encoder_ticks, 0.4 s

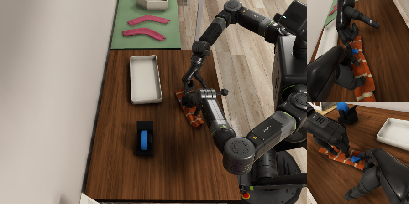R joints 98 43 -100 109 101 -34 41, 439 1 36, -45 50 -74, 83 55 -14, 71, tips 15 -12 123, 15 105 123, 6 43 75, -10 40 66, -21 39 60. L joints 101 53 -98 122 78 -47 15, 439 102 27, 0 0 -100, -53 85 -1, 20, tips 15 -22 124, 15 -71 125, 7 -44 74, -9 -40 66, -21 -39 59. Torso joints 182. Base. Camera 421 1033 1078, 15 -66 -74, -98 -21 -1
3160,2532,907,3291,3201,1664,2516,71,15,-12,123,15,105,123,6,43,75,-10,40,66,-21,39,60,3197,2653,933,3439,2937,1509,2216,20,15,-22,124,15,-71,125,7,-44,74,-9,-40,66,-21,-39,59,182,0,0,2048

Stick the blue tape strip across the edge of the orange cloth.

3155,2533,907,3289,3200,1666,2512,71,15,-12,123,15,105,123,6,43,75,-11,40,66,-21,39,60,3196,2652,933,3438,2937,1509,2217,21,15,-22,124,14,-72,125,7,-44,73,-9,-40,65,-21,-39,59,182,0,0,2048
